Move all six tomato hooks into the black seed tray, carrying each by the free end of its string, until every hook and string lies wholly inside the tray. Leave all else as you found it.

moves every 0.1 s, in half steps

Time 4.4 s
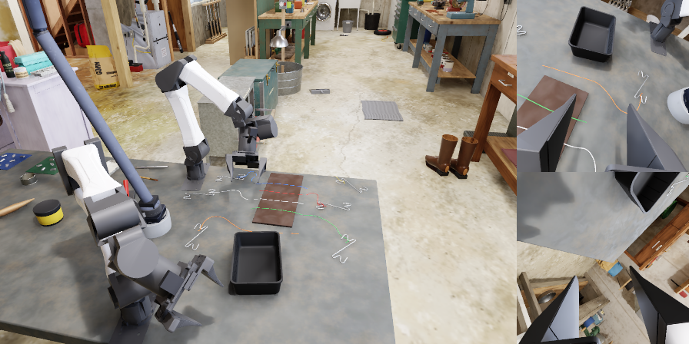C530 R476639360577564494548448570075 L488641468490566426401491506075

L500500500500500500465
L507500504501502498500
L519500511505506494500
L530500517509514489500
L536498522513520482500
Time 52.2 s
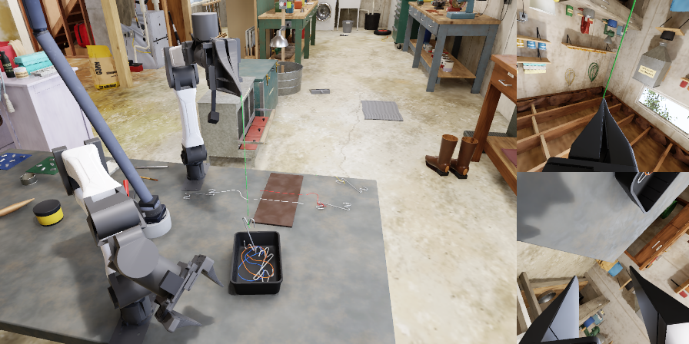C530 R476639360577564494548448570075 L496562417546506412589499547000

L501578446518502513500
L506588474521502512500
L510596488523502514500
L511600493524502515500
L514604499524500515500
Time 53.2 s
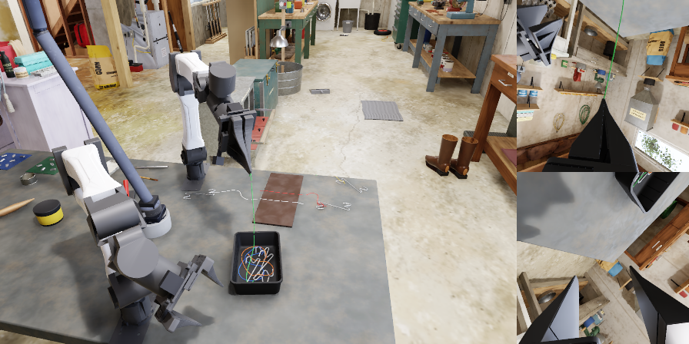C530 R476639360577564494548448570075 L499603413542543420589499546000

L496618533529496519500
L504616524527496517500
L510616516527498517500
L516612503527498517500
L519606490527498517500
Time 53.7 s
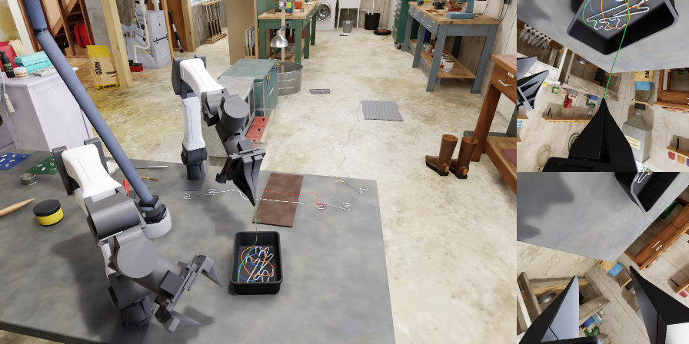C530 R476639360577564494548448570075 L500627417537563432588499547000

L515606479526500516500
L509604471521500515500
L500604472517500511500
L495602475512500510500
L487594481508500506500
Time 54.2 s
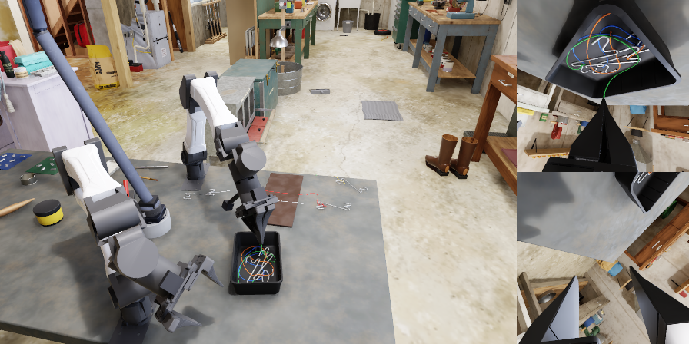C530 R476639360577564494548448570075 L502652412530577445588499547000

L483580486505500504500
L482556493
L488536498
L494524501503500503500
hold
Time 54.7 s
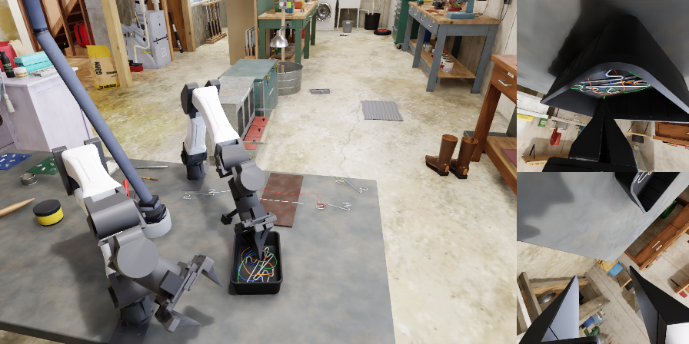C530 R476639360577564494548448570075 L500660410529578445588500547000

hold
hold
L496516502503500503524
hold
hold
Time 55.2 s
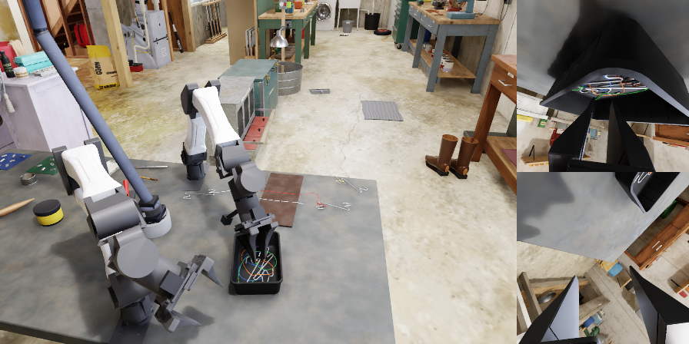C530 R476639360577564494548448570075 L500661410529578445588500547024

hold
hold
hold
L496516502503500503476
hold
hold
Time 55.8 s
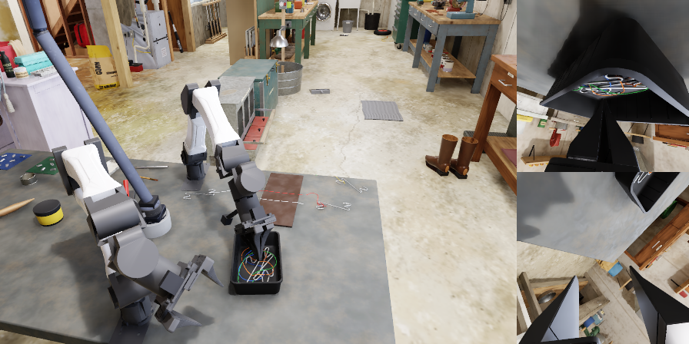C530 R476639360577564494548448570075 L500661410529578445588500547000

hold
hold
hold
L496516502503500503524
hold
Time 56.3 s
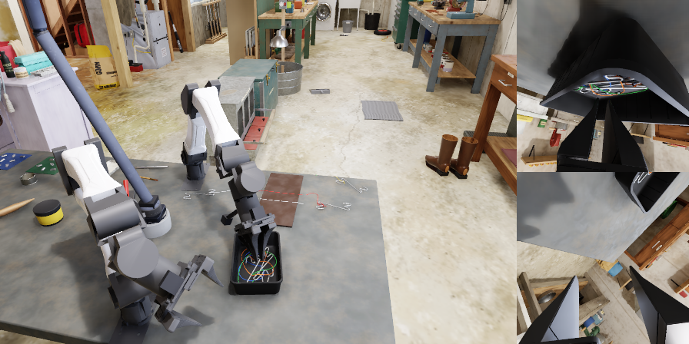C530 R476639360577564494548448570075 L500661410529578445588500547023

hold
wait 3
L502484501502496501510
L507452504500492500500
L514432517500484500500
L523426538500478500500
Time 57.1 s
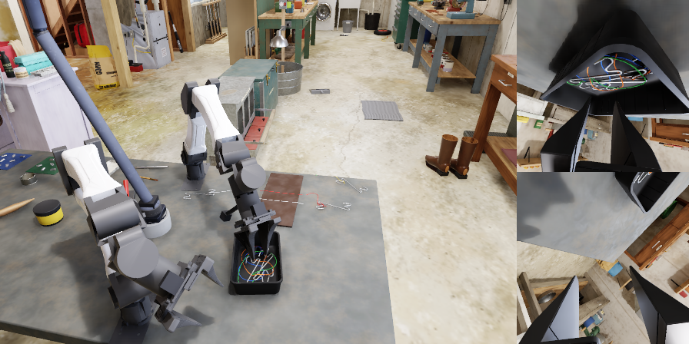C530 R476639360577564494548448570075 L501657412531580449586499551034

L535438568502474501500
L545458592502472501500
L550474606503472500500
L546486611504474501500
L546494608506474502500
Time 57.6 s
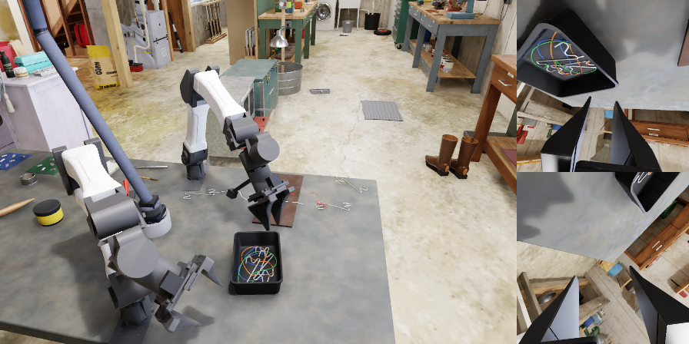C530 R476639360577564494548448570075 L511649432539582458574499567034

L546500608506474502500
L547504606504474501500
L548504605503476500500
L551506602503476500500
L550508599503476500500
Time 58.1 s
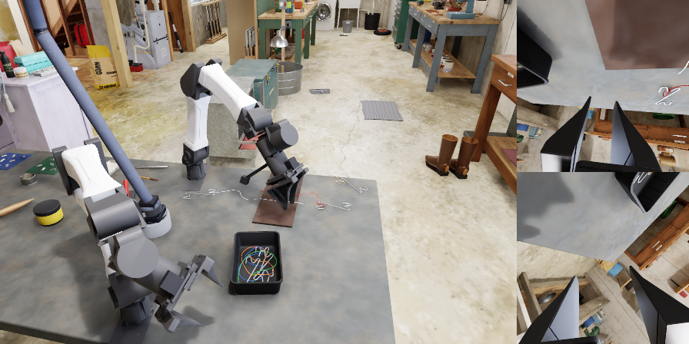C530 R476639360577564494548448570075 L522652456545584470559497581034

L548518599503476500500
L546528595503478500500
L537540580504478501500
L530548561503478503500
L520556542503480503500
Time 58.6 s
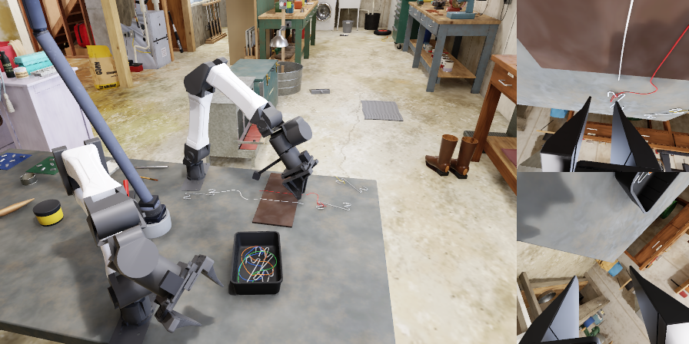C530 R476639360577564494548448570075 L532659476549585482542495591034

L510560532503484503500
L502556523503488503500
L500546513503492503500
L501534508
L502526507
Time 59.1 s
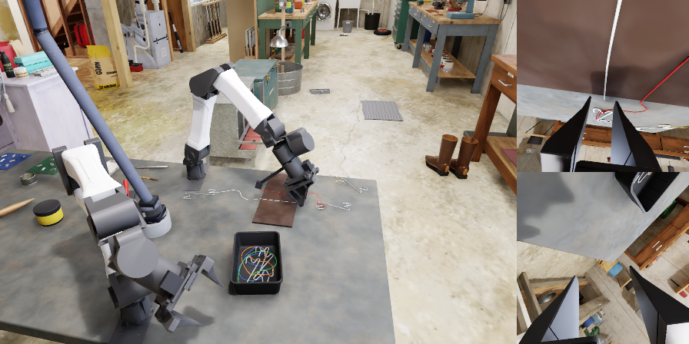C530 R476639360577564494548448570075 L533668480549586487535494593034

L501522506
L501524506
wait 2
L486512504
L475504505500498500482
L474512507502498501500
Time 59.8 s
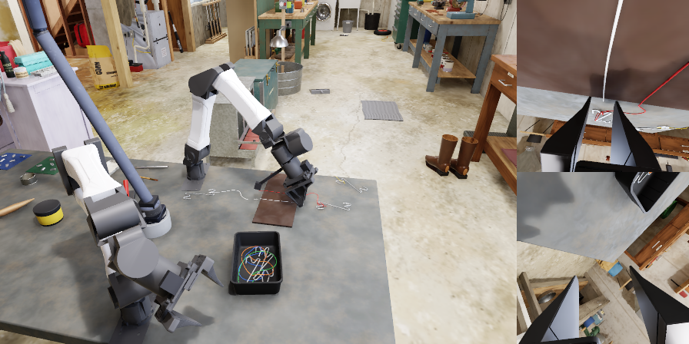C530 R476639360577564494548448570075 L532669480550585487535494594024

L479522503503500503466
L484524500502500504500
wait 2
L479518506
L462490508502502507500
L438456509501506506500
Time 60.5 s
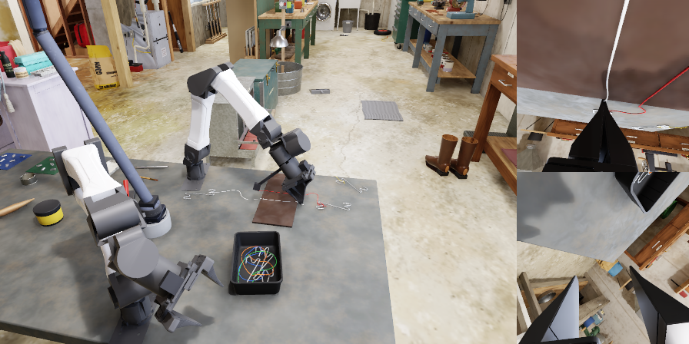C530 R476639360577564494548448570075 L531668480551585486535494593000

L415430505499510504500
L398424504496514505500
L398426501493516502500
L398432504494516501500
L398432504494516501500
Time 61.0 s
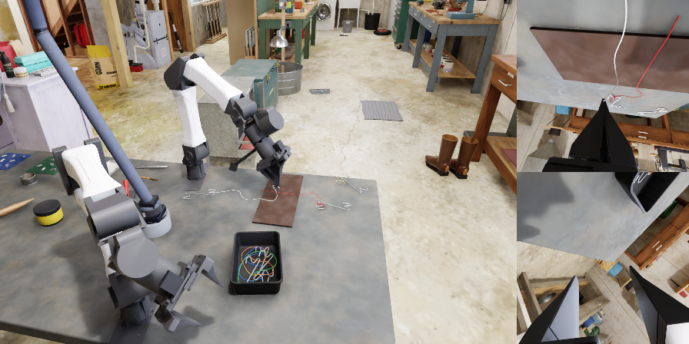C530 R476639360577564494548448570075 L511650480550584477546497589000

L401430501494518501500
L408418499491520498500
L414408494489520494500
L420400490488520493500
L421398489486520491500
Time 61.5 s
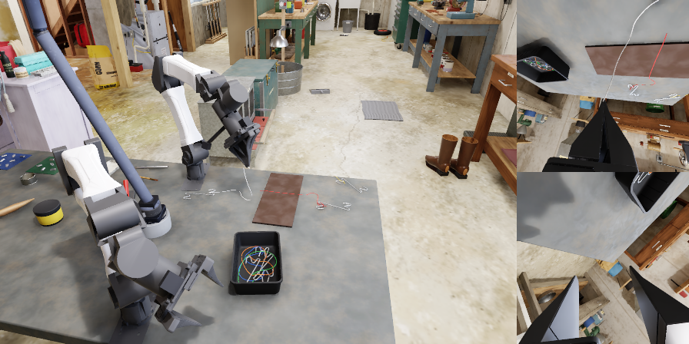C530 R476639360577564494548448570075 L490631479548579463561501579000

L422400490489518491500
L424402489489518491500
L432400482489518491500
L438398477488516493500
L446398471488514493500
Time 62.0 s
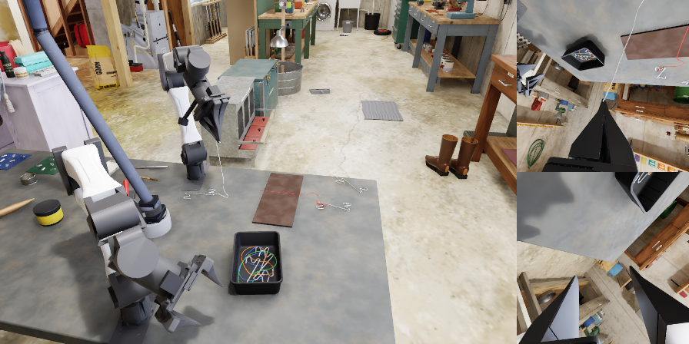C530 R476639360577564494548448570075 L473607474545571446574504567000

L453398466489514491500
L463396467489514491500
L472392469488514490500
L479388475486512489500
L479390478485512487500
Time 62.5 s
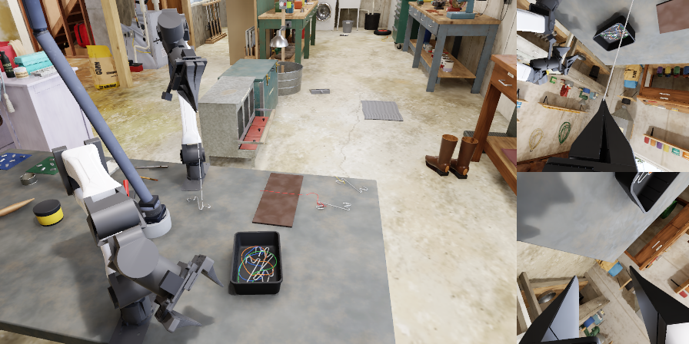C530 R476639360577564494548448570075 L464581466542561432583505555000

L473416480483512486500
L465448479482510487500
L465474471483508489500
L475476455482506487500
L497456441480506486500
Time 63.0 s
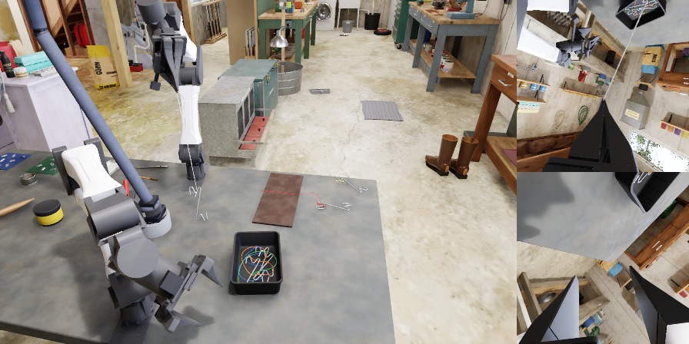C530 R476639360577564494548448570075 L456568458540546421588504547000

L522428430479504485500
L549414426474504484500
L572416429473502483500
L585422435474500481500
L587426432473500480500
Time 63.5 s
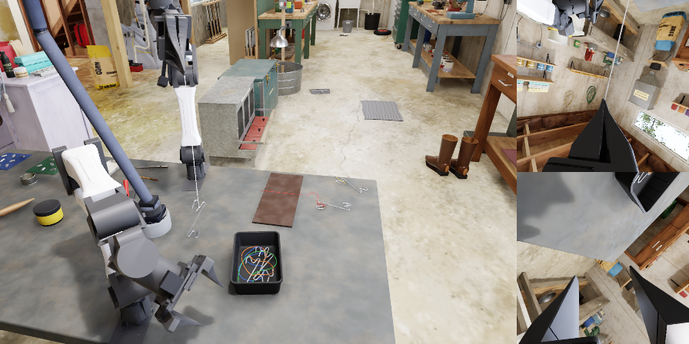C530 R476639360577564494548448570075 L468553442543528414589503545000

L585438423471500479500
L582450414473502480500
L572462407474502481500
L568474403476500482500
L567490407479500485500
